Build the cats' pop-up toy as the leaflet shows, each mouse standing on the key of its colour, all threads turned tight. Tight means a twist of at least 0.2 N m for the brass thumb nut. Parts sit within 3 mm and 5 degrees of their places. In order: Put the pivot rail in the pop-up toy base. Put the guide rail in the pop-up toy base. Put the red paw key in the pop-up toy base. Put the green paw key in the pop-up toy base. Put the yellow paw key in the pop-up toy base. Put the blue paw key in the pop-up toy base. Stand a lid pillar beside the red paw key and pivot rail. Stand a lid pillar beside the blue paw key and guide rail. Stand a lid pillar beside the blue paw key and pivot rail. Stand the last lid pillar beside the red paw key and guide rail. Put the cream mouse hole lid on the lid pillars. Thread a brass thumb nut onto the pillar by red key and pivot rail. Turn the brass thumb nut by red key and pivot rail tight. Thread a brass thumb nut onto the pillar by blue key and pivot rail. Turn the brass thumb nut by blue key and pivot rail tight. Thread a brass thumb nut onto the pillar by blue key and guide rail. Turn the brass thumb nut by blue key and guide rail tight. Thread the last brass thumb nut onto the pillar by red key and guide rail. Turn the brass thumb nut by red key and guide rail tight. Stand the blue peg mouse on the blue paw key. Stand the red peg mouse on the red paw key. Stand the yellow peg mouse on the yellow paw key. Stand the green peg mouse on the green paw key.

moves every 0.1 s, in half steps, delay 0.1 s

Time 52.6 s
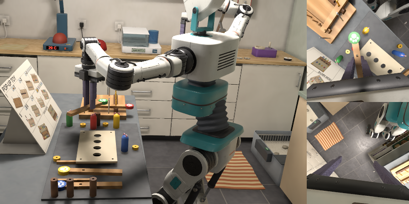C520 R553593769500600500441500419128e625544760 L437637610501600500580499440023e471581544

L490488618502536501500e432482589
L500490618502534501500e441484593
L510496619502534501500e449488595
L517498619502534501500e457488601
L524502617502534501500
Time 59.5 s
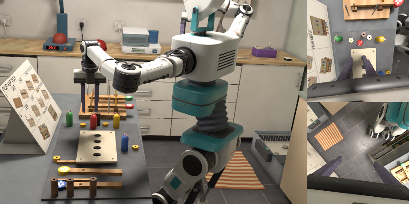C520 R553593769500600500441500419128e625544760 L439639597500600500596500527039e479582538

L506508381498436499500
L510508379498438499500
L513506379497438500500e584510474
L514506380497438500500e575512482
L518508382498438499500e568508487
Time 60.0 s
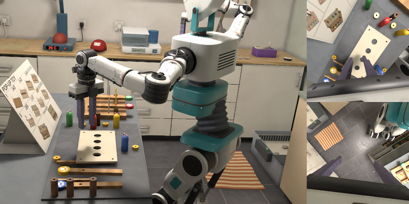C520 R553593769500600500441500419128e625544760 L442641563500600500563500578039e504585527

L520508382498438499500
L525506383497438500500e558484494
L525506393499442502500e551480496
L521506407499452502500e541492499
L515504431497464500500e523500500
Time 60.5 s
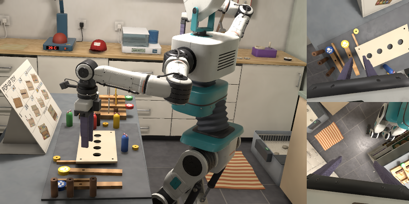C520 R553593769500600500441500419128e625544760 L448643532500600501510499599039e521584524

L511504456498476499500
L508502476498488499500
hold
hold
hold
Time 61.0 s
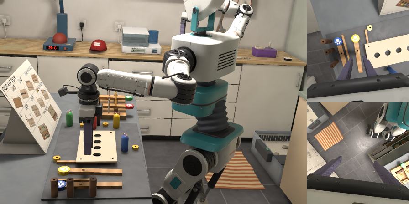C520 R553593769500600500441500419128e625544760 L450643524500600500495500600039e525584524

hold
hold
L500512500
L500528500
L500550500
L500568500e504516501
